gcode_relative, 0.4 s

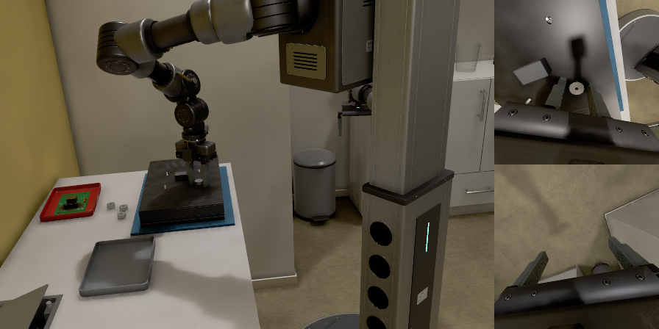R 425 -503 25, 0 0 -100, 74 68 0, 110. L 415 246 73, 0 0 -100, -93 -36 0, 38. Base. Camera -702 972 645, 72 -59 -37, -65 -76 -6

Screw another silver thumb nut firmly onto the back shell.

T2 G91 G1 X11.1 Y25.1 Z31.5 A0.0 B0.0 C18.9 S38.2
